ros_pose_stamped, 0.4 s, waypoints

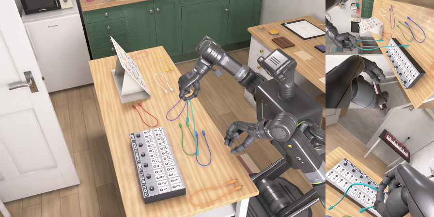R 503 -60 393, 3 -1 -100, 100 0 3, 0, tips 18 41 106, 20 49 106, 7 45 63, -10 43 56, -22 42 51. L 454 233 374, 64 -6 -77, 9 100 0, 24, tips 15 -27 124, 24 -66 125, 6 -66 126, -10 -40 66, -22 -39 60. Base. Camera 887 928 1213, -20 -75 -63, -95 31 -6
right_pose: {position: {x: 0.5029, y: -0.0603, z: 0.3926}, orientation: {x: 0.707, y: 0.707, z: 0.006, w: 0.016}}
right_gripper: {position: 0.0000}
right_thumb: {thumb_x: 0.0179, thumb_y: 0.0407, thumb_z: 0.1055}
right_index: {index_x: 0.0197, index_y: 0.0492, index_z: 0.1065}
right_middle: {middle_x: 0.0066, middle_y: 0.0447, middle_z: 0.0628}
right_ring: {ring_x: -0.0104, ring_y: 0.0425, ring_z: 0.0560}
right_little: {little_x: -0.0217, little_y: 0.0417, little_z: 0.0509}
left_pose: {position: {x: 0.4538, y: 0.2329, z: 0.3745}, orientation: {x: 0.044, y: 0.939, z: -0.016, w: 0.341}}
left_gripper: {position: 0.0240}
left_thumb: {thumb_x: 0.0149, thumb_y: -0.0273, thumb_z: 0.1240}
left_index: {index_x: 0.0238, index_y: -0.0661, index_z: 0.1254}
left_middle: {middle_x: 0.0058, middle_y: -0.0665, middle_z: 0.1257}
left_ring: {ring_x: -0.0098, ring_y: -0.0404, ring_z: 0.0661}
left_little: {little_x: -0.0215, little_y: -0.0395, little_z: 0.0599}
base: {forward: 0.0000, left: 0.0000, turn_left: 0.000}

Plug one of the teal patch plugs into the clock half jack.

right_pose: {position: {x: 0.5309, y: 0.0145, z: 0.3574}, orientation: {x: 0.655, y: 0.756, z: 0.003, w: 0.002}}
right_thumb: {thumb_x: 0.0209, thumb_y: 0.0606, thumb_z: 0.0915}
right_index: {index_x: 0.0237, index_y: 0.0315, index_z: 0.0932}
right_middle: {middle_x: 0.0065, middle_y: 0.0445, middle_z: 0.0634}
right_ring: {ring_x: -0.0106, ring_y: 0.0428, ring_z: 0.0558}
right_little: {little_x: -0.0209, little_y: 0.0409, little_z: 0.0514}
left_pose: {position: {x: 0.4539, y: 0.2330, z: 0.3743}, orientation: {x: 0.044, y: 0.939, z: -0.016, w: 0.341}}
left_gripper: {position: 0.0246}
left_thumb: {thumb_x: 0.0145, thumb_y: -0.0267, thumb_z: 0.1246}
left_index: {index_x: 0.0235, index_y: -0.0664, index_z: 0.1258}
left_middle: {middle_x: 0.0058, middle_y: -0.0667, middle_z: 0.1258}
left_ring: {ring_x: -0.0098, ring_y: -0.0407, ring_z: 0.0658}
left_little: {little_x: -0.0213, little_y: -0.0395, little_z: 0.0600}
base: {forward: 0.0002, left: 0.0005, turn_left: 0.000}
